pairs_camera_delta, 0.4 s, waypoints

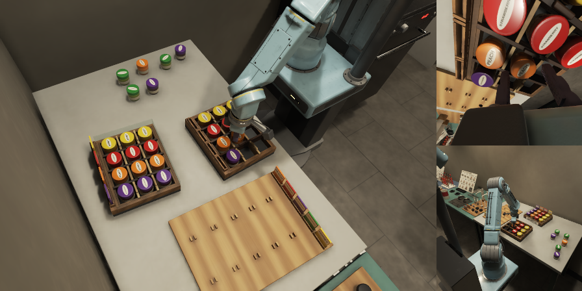R 55 -26 962, -9 56 82, 33 -76 56, 50. Base. Camera 861, 9 -54 -84

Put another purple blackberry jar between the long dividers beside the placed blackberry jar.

position x=-118 y=-90 z=+19 rotation rx=+0.9 ry=-1.4 rz=-2.3 grip=+5 | base forward=+0 left=+0 turn_left=+0.0
